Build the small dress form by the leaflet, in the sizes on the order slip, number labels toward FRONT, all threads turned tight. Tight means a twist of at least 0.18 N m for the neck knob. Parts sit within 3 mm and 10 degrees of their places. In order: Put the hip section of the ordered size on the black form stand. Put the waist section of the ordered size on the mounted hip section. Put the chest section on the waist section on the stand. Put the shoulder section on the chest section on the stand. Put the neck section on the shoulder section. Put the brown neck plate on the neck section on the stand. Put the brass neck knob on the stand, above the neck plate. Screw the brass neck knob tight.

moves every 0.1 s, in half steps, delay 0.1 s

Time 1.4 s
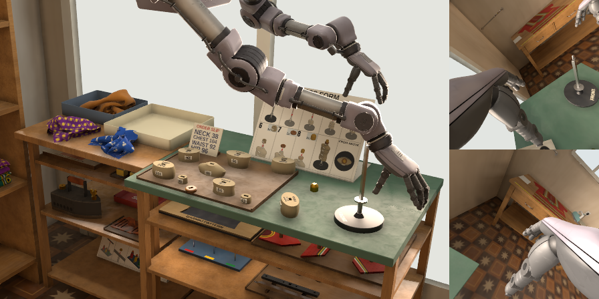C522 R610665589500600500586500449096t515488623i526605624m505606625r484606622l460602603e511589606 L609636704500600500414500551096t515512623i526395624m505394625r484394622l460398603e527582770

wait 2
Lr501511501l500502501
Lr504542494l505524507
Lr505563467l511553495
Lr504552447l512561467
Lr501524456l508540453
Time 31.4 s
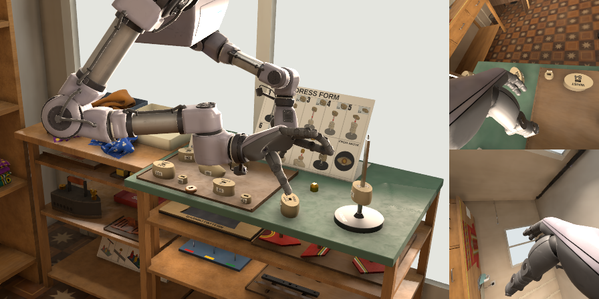C522 R541620527562532428569435531096t515488623i526605624m505606625r484606622l460602603e413606562 L539679706484592535490463592071t515497624i524411625m505410625r489460566l473462560e478595738

L428508549520574514500
L429508546520574514500
L432508547520574514500i500499500
L433510544520576514500
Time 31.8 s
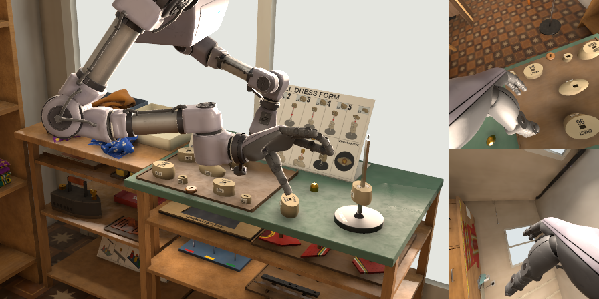C522 R541620527562532428569435531096t515488623i526605624m505606625r484606622l460602603e413606562 L525680716500585553541452578071t515497624i524411625m505410625r489460566l473462560e470597733

L433510546521576516500
L433512546520576517500
L437514544520574517500
L438514546518574518500
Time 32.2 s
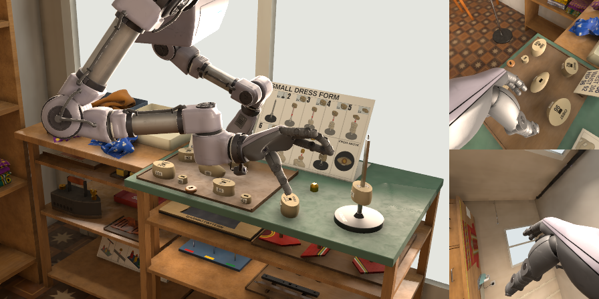C522 R541620527562532428569435531096t515488623i526605624m505606625r484606622l460602603e413606562 L512682725521579557578451539071t515497624i524410625m505410625r489460566l473462560e456599721

L437516544518574518500
L438516546518576518500
L440520545518576518500
L441520547516576519500
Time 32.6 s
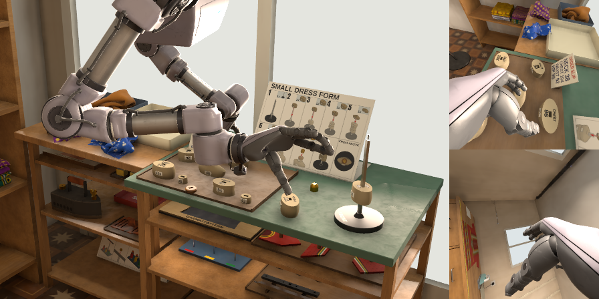C522 R541620527562532428569435531096t515488623i526605624m505606625r484606622l460602603e413606562 L501685735541576550591460487071t515497624i524410625m505410625r489460566l473462560e443595712

L441522549516574519500
L440522551514574520500
L440524551514574520500
L438526555515576522500
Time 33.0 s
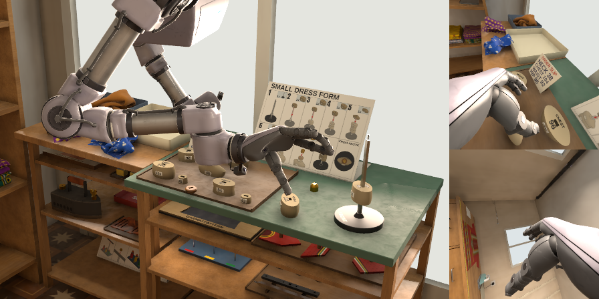C522 R541620527562532428569435531096t515488623i526605624m505606625r484606622l460602603e413606562 L490689744552578534575476439071t515497624i524410625m505410625r489460566l473462560e435587711

L440528554512574521500
L440528556511574522500
L444528554511570522500
L448528552510566520500
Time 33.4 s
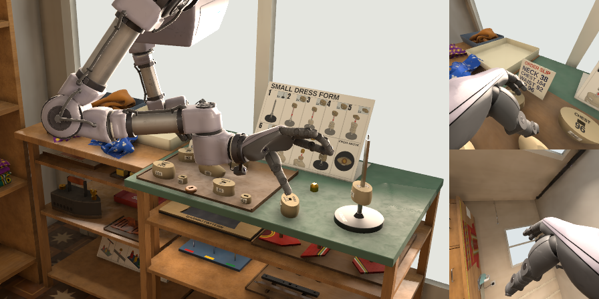C522 R541620527562532428569435531096t515488623i526605624m505606625r484606622l460602603e413606562 L478695755553584513536492407071t515497624i524410625m505410625r489460566l473462560e434581718

L455526549509558518500
L462524541505546515500
L474520528503532512500
L486512513501518506500
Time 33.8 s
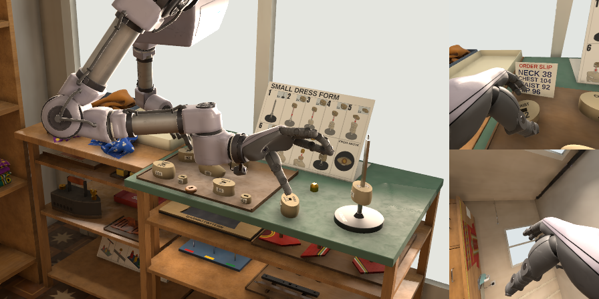C522 R541620527562532428569435531096t515488623i526605624m505606625r484606622l460602603e413606562 L469701764545589500500499400071t515497624i524410625m505410625r489460566l473462560e441582725

hold
hold
hold
L500512500
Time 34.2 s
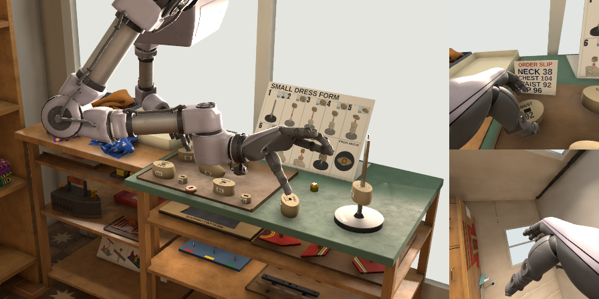C522 R541620527562532428569435531096t515488623i526605624m505606625r484606622l460602603e413606562 L468702764544590497495500400071t515497624i524410625m505410625r489460566l473462560e443583726

L499526498
L501536497
L499538498
L500532500
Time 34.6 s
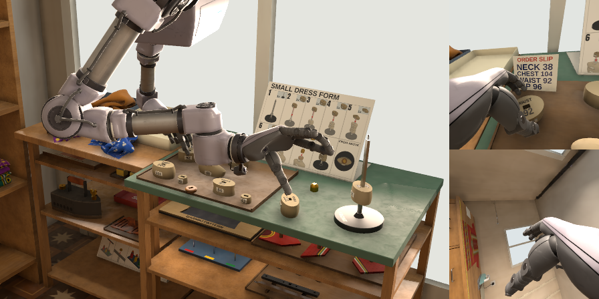C522 R541620527562532428569435531096t515488623i526605624m505606625r484606622l460602603e413606562 L468707764544590497494500400071t515497624i524410625m505410625r489460566l473462560e446588724

L500524500t500498500i500502500m500502500
L498514501t500494500i500505500m500505500
Lt500491500i499508500m500508500
Lt500489500i499510500m500510500
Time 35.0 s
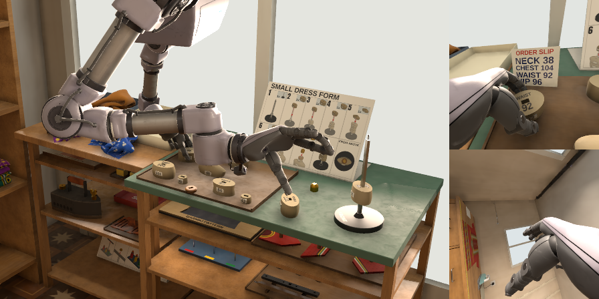C522 R541620527562532428569435531096t515488623i526605624m505606625r484606622l460602603e413606562 L468711764544590497495500400065t515493624i524413625m505413625r489460566l473462560e450594722

Lt500489500i499511500m500511500
Lt500489500i499511500m500511500
Lt500497500i500501500m500502500
Lt501485498i500505499m500505498r500499498l500500498
Lt502473494i499509498m500509496r500500497
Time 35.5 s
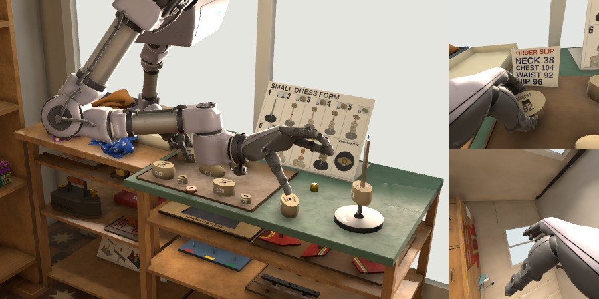C522 R541620527562532428569435531096t515488623i526605624m505606625r484606622l460602603e413606562 L467711764544590497495500400050t515487625i523422626m505422626r489460566l473462560e450594722

Lt502471493i499512498m500512496l500500497
Lt502470493i499516497m500516496r500500497
L500492500r500500497l500500498
L500482500l500500498
L500468500t503471493r500500497l500500498
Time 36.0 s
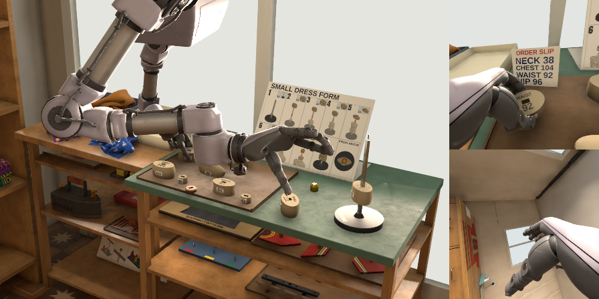C522 R541620527562532428569435531096t515488623i526605624m505606625r484606622l460602603e413606562 L468711764544590497495500400047t514484624i523422625m505422625r489460562l473462556e450593722

L500458500
L500450500r500499497l500499498
L500452500
L500468500
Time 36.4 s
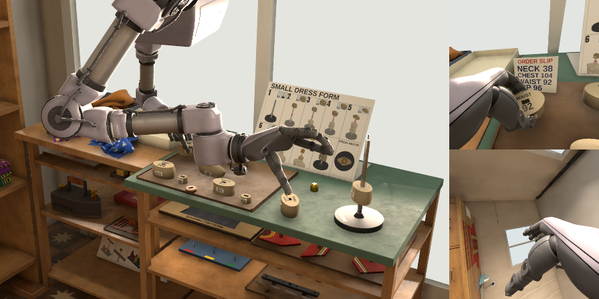C522 R541620527562532428569435531096t515488623i526605624m505606625r484606622l460602603e413606562 L468703764543590497495500400047t514484624i523422625m505422625r489460559l473462554e443584726

Lr500499498l500499498
hold
hold
L517490485499486494500
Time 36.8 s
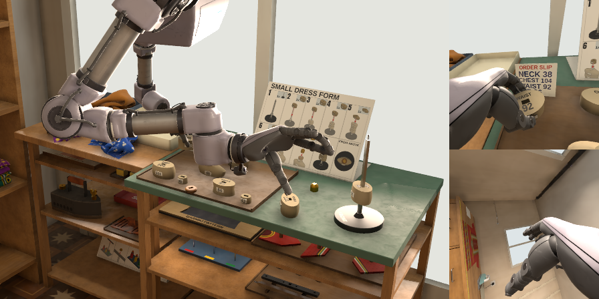C522 R541620527562532428569435531096t515488623i526605624m505606625r484606622l460602603e413606562 L468699764543590497495500400047t514484624i523422625m505422625r488458556l472461552e441580727

L535480467497472488500
L555474449493456481500
L565470442491444478500
L573468435490436474500
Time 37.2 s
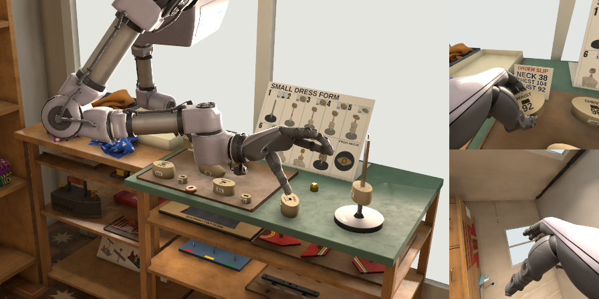C522 R541620527562532428569435531096t515488623i526605624m505606625r484606622l460602603e413606562 L474695759550587504512497401047t514484624i523422625m505422625r488458556l472460551e437578724

L575466434489432472500
L574464437487430473500
L574462437485430474500t504471493r500499500l500499499
L573464440485430474500
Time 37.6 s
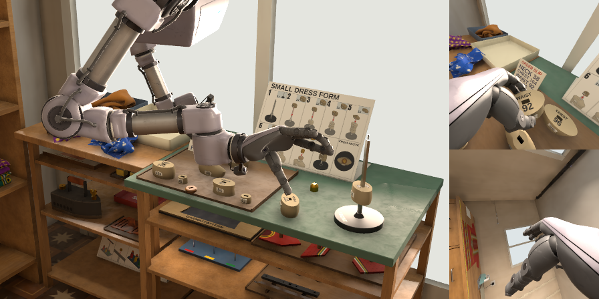C522 R541620527562532428569435531096t515488623i526605624m505606625r484606622l460602603e413606563 L490688746559578523555483418047t514484624i523422625m505422625r488458556l472460551e433581714

L570466443485430474500
L568466447485430474500
L566466448483430475500
L565468451481430476500
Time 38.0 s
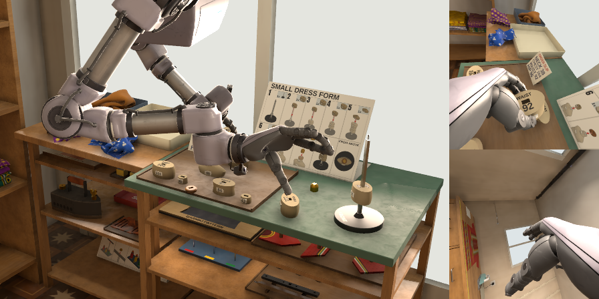C522 R541620527562532428569435531096t515488623i526605624m505606625r484606622l460602603e413606563 L504680735555571544582463457047t515484624i523422625m505422625r488457556l472460550e436591707

L566468452482430477500
L567468454482428477500
L566470457481428478500
L565472459481428478500
